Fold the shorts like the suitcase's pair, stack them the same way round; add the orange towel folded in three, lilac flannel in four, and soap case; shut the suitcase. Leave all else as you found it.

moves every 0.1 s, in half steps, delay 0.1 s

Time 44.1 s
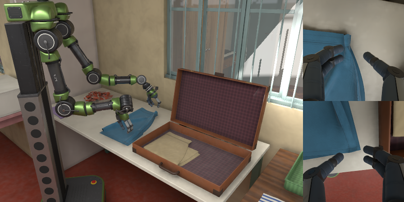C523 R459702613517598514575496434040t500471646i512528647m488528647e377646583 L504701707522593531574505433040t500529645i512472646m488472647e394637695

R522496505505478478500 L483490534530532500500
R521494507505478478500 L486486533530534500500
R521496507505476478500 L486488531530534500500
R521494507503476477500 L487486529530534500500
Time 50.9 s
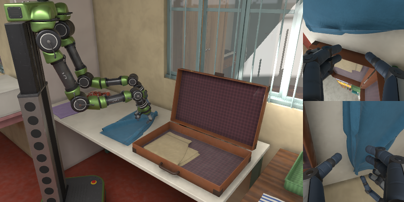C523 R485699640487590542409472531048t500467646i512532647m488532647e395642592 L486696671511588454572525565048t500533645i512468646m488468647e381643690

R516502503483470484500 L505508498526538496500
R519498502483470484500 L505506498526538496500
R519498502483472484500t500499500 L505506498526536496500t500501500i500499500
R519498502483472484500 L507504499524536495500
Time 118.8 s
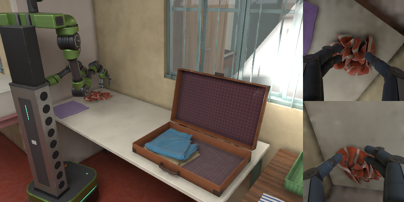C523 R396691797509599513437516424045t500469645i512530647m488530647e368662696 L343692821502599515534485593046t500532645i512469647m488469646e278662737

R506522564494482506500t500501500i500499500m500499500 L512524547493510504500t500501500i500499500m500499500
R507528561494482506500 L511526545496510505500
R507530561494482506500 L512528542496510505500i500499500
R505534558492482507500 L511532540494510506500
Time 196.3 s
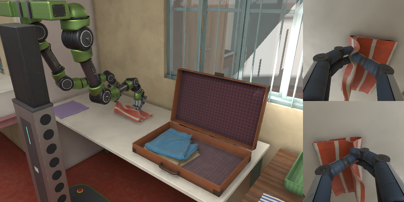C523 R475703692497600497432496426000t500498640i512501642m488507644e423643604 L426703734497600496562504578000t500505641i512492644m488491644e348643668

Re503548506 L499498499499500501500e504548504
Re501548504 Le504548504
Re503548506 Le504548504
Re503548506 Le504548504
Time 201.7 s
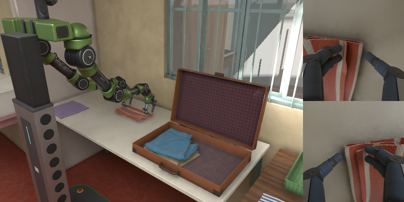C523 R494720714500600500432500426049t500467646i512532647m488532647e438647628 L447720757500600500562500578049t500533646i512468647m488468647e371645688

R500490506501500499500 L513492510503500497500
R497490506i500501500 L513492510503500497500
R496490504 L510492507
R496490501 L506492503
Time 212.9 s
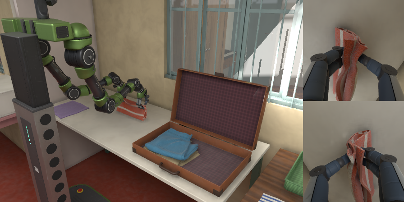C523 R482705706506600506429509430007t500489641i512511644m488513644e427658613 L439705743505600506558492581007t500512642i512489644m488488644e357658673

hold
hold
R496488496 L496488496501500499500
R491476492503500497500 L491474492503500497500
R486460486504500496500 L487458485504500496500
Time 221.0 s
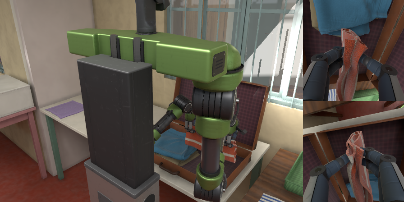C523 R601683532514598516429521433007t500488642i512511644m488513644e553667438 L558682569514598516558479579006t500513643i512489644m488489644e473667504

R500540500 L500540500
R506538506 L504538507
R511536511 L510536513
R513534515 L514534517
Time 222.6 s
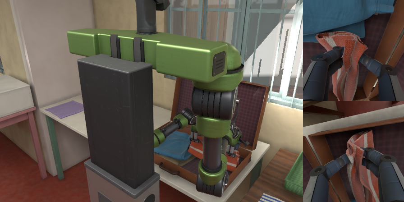C523 R613705546515597517429522433007t500488642i512511644m488513644e557665446 L569705583515597517558477578006t500513643i512489644m488489644e481666510

R519528521 L517528522
R517528520 L517528520
R517528520 L517528520
R517528520 L517530520
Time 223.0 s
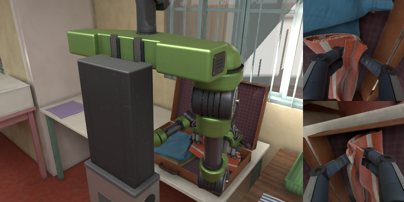C523 R617711550516597518430524433007t500488642i512511644m488513644e559664449 L573711587515597518558476578006t500513643i512489644m488490644e484665512

R516530518 L517530520
R516532518 L516532518
R516530518 L514530517
R513526515 L513524515
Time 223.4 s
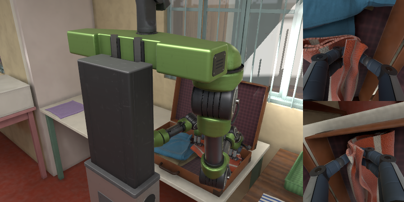C523 R620717554516597518430524433007t500488642i512511644m488513644e561663453 L576717591515597518558476578006t500513643i512490644m488490644e487663515

R509518511 L509520511
R504510504
hold
hold
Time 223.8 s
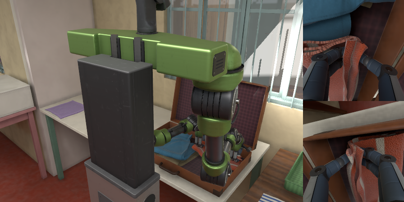C523 R621719555516597518430524433007t500488642i512511644m488513644e562662455 L577719592515597518558476578006t500513643i512490644m488490643e489663517

L499500499501500499500
hold
hold
hold
R500500500
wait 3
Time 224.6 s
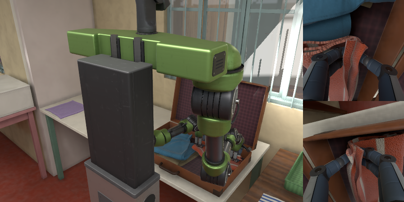C523 R621719555516597518430524433007t500488642i512511644m488513644e562662455 L577719592516597518558476578006t500513643i512490644m488490643e489663516

R499498501 L499500501500500500500t500474485m500518492
Rt500517492i500488496m500486495 Lt500481490i500512495m500512495
Rt500502499i500501500m500498499 L499498501t500496498i500499500m500499500
R499496499t500491503i500509503m500508502 L500496500t500507502i500490503m500490503
R500496500t500487503i500513502m500511502 Lt500511502i500486503m500487503
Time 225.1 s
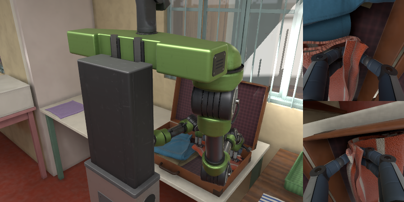C523 R621719555516597518430524433010t500486643i512513645m488514645e562662455 L577719592515597518558476578010t500515643i512488644m488487644e489663517

R500496500 L500496500t500510502i500487503m500489502
R500496500t500491501i500508501m500508501 L500496500t500510501i500484502m500492501
R500496500t500496500i500504500m500504500 L500494500t500504500i500486501m500496500
R499496501503500500500t500496500i500505500m500504500 L501496501t500504500i500484501m500496500
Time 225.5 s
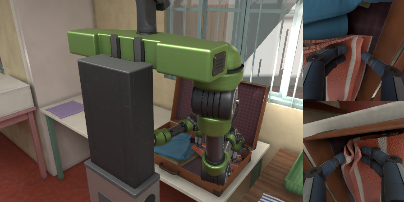C523 R621719556516597518430524433036t500472646i512525647m488526647e562662456 L578718593516597518558476578035t500528646i512476646m488475647e489662517

R500496503m500503500 L501496501501500499500i500485501m500496500
R503496506506500497500 L503496506504500496500t500502500i500487501m500497500
R506494508506500494500 L506496508506500494500
R507494510506500494500m500501500 L509498511506500494500
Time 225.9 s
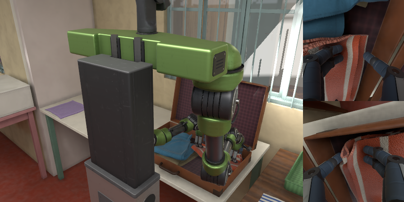C523 R622718557517596521430527434041t500470646i512529647m488528647e562662456 L579717594517596520557474578043t500530646i512467646m488471647e490662517

R509494511506500494500 L510498513506500494500i500494501
R510494513507500496500 L511496514506500494500i500497501
R510494510506500494500 L510494513506500494500i500500501
R506488508 L507488510i500503500
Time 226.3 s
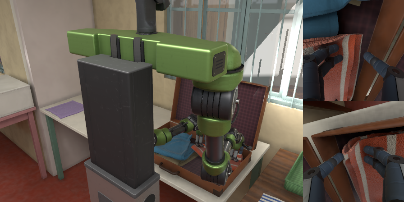C523 R624718559520595524431531435041t500470646i512529647m488529647e563662456 L581717596520595523556470577046t500530646i512462647m488471647e491662518

R503480506 L504482507504498496500i500505500
R501468504 L501470507i500506500
R499460504 L499464504501498499500i500506500
R497456503499500501500 L496460504499496501500
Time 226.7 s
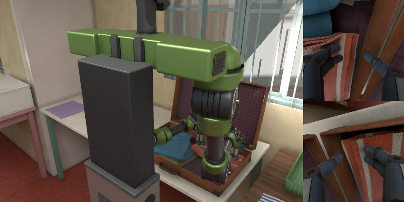C523 R624714560521595525431532435041t500470646i512529647m488529647e563662457 L581713598521595525555468577044t500530646i512467647m488471647e491662518

R493458501496500504500 L494460503494496503500i500503499
R486456500494498506500 L487458502492496506500
R477456497493498507500 L480458497490496507500
R470454493490498507500 L470456493490494507500
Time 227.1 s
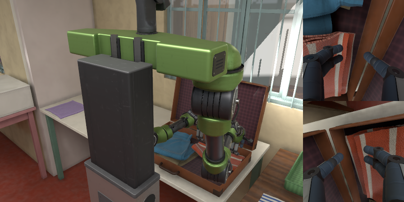C523 R622705561518596522431528434041t500470646i512529647m488529647e563661458 L579705598518596521554472580042t500530646i512471646m488471647e491661519

R463454489489498509500 L463456492490494507500
R456452488489498509500 L455454489489494509500
R450450485489498509500 L448452488489494509500
R445448482489498509500 L443450486489494509500
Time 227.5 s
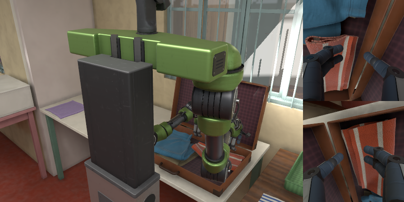C523 R615697559513598516430520431041t500470646i512529647m488529647e562661459 L572697596513598515552480583042t500530646i512471646m488471647e490662519

R442450482490498507500 L442450485490494507500
R459466485493498504500 L457464489492496506500
R479484490
hold
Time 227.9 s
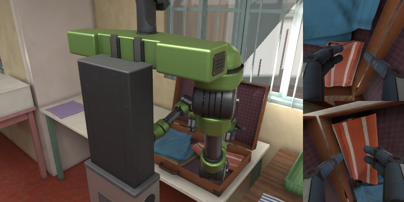C523 R607690556510599511431515430041t500470646i512529647m488529647e561661459 L564691595509599511550486585042t500530646i512471646m488471647e488663519

hold
hold
hold
R499498499
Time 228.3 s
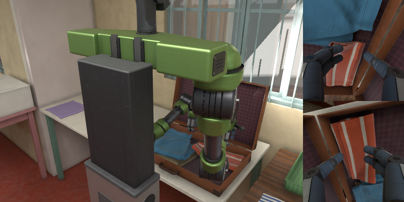C523 R607691556510599511431515430041t500470646i512529647m488529647e561661459 L564691595509599510550487585042t500530646i512471646m488471647e488662519

B500501500
B500503500
B500507500
B499511500
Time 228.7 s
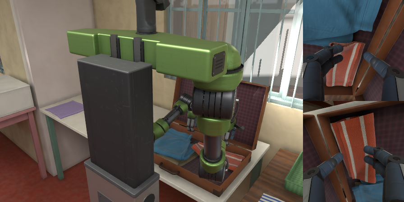C523 R606691557509599511430515430041t500470646i512529647m488529647e560661460 L563691596509599510550487585042t500530646i512471646m488471647e487662520

B499515500
R494498500500500500500 B499519500
B499522500
R497498500 B499525500
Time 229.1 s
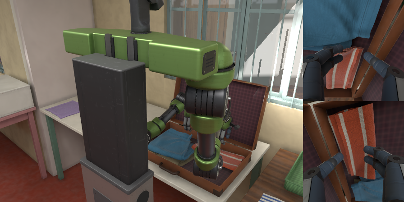C523 R599691562509599511430514430041t500470646i512529647m488529647e553661465 L556691601509599510550487585042t500530646i512471646m488471647e481662525

B499529500
B499532500
B499535500
B498539500
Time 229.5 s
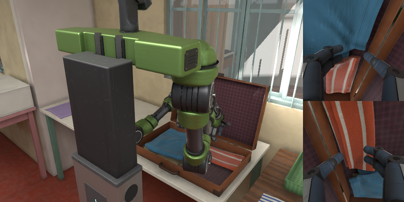C523 R588691571509599511430514430041t500470646i512529647m488529647e543661473 L545691610509599510550487585042t500530646i512471646m488471647e470662533

B498542500
B498545500
B498548500
B498551500
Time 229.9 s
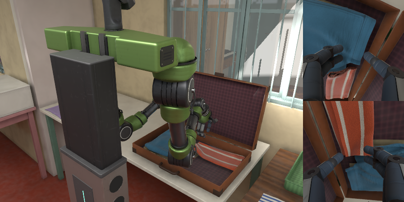C523 R574691582509599511430514430041t500470646i512529647m488529647e527661485 L531691620509599510550487585042t500530646i512471646m488471647e455662545

B498553500
B498556500
B497558500
B497560500
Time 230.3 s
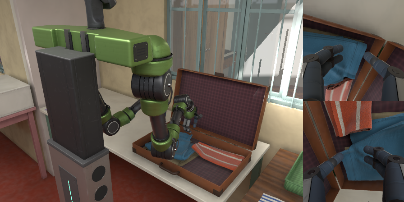C523 R552691599509599511430514430041t500470646i512529647m488529647e508661500 L509691637509599510550487585042t500530646i512471646m488471647e436662560

B497562499
B497565499
B497567500
B497568500
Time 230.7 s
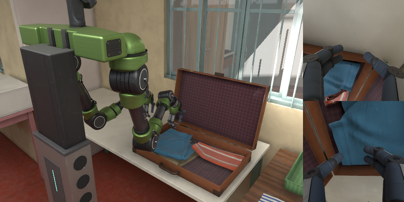C523 R530691616509599511430514430041t500470646i512529647m488529647e486661517 L487691655509599510550487585042t500530646i512471646m488471647e414662577

B497569500
B497570500
B497571500
B497572500
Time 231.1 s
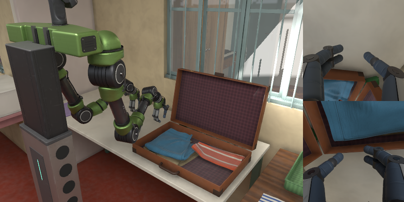C523 R509691633509599511430514430041t500470646i512529647m488529647e462661536 L466691671509599510550487585042t500530646i512471646m488471647e390662596

B497573500
B497574500
B497574500
B497574500
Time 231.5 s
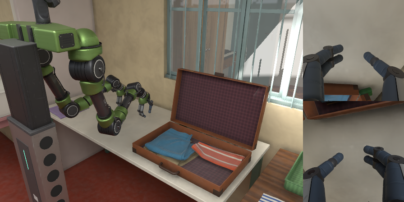C523 R484691653509599511430514430041t500470646i512529647m488529647e437661556 L441691691509599510550487585042t500530646i512471646m488471647e364662616

B497574500
L500498497 B497574500
B497573500
B497572500
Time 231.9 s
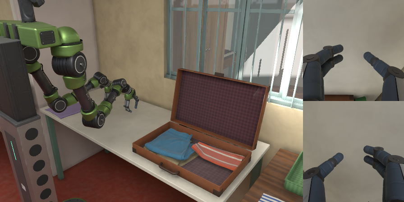C523 R455691675509599511430514430041t500470646i512529647m488529647e412661576 L412691714509599510550487585042t500530646i512471646m488471647e339662636

B497572500
B497571499
B497570499
B497568500
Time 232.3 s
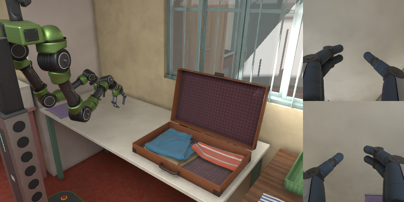C523 R434691692509599511430514430041t500470646i512529647m488529647e387661595 L391691730509599510550487585042t500530646i512471646m488471647e315662655

B497566500
B497565500
B497563500
B497561500
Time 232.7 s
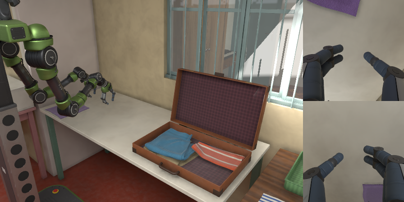C523 R409691711509599511430514430041t500470646i512529647m488529647e365661612 L366691750509599510550487585042t500530646i512471646m488471647e292662672

B497559500
B498557500
B498554500
B498551500
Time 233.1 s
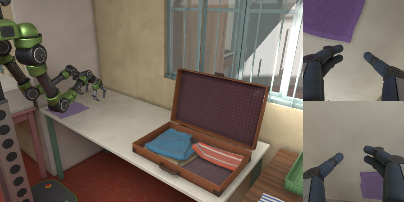C523 R390691726509599511430514430041t500470646i512529647m488529647e346661628 L347691765509599510550487585042t500530646i512471646m488471647e273662688

B498549500
B498546500
B498543500
B498539500
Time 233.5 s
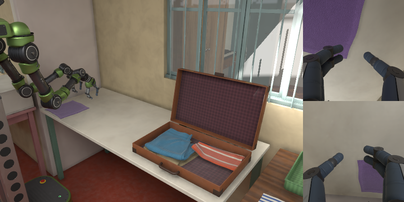C523 R374690739509599511430514430041t500470646i512529647m488529647e330661640 L332691777509599510550487585042t500530646i512471646m488471647e257662700

B498536500
B499533500
B499530500
B499527500
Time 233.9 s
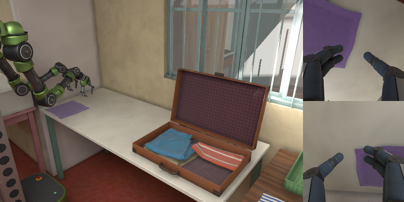C523 R365690746509599511430514430041t500470646i512529647m488529647e318661649 L322691785509599510550487585042t500530646i512471646m488471647e246662710

B499523500
B499519500
B499515500
B499512500
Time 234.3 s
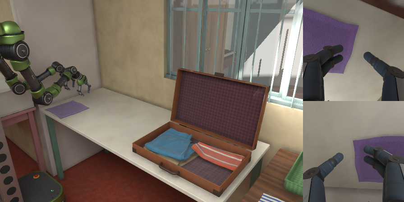C523 R357690752509599511430514430041t500470646i512529647m488529647e311661655 L314691791509599510550487585042t500530646i512471646m488471647e239662715

B500508500
B500505500
hold
hold
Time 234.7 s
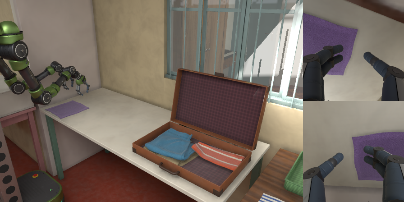C523 R356691753509599511430514430041t500470646i512529647m488529647e309661656 L313691792509599510550487585042t500530646i512471646m488471647e237662716

hold
R499508499499500501500 L499508499499500501500
R496520504497498503500 L499520501497500503500
R496536510494498506500 L500536506494500506500
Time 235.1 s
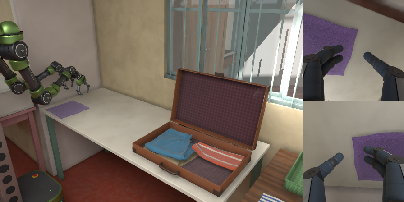C523 R356692753509599510430513430041t500470646i512529647m488529647e309661657 L313693792508599509551488585042t500530646i512471646m488471647e237662717

R494548511492498506500 L502546507492500506500
R494556511490498507500 L502554507490500507500
R494558509489496509500 L502556507490500507500
R494556509492496509500 L500556506492500509500
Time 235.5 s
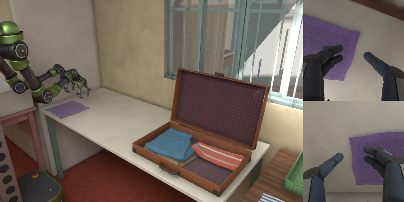C523 R355702756504600504431506428041t500470646i512529647m488529647e311660660 L313702793504600504551495586042t500530646i512471646m488471647e239661719

R497556506492496509500 L499556504493500507500
R497558503492498509500 L499556501493500507500
R497558503493498507500 L497558500494498506500
R497558500494498506500 L499558501493498504500
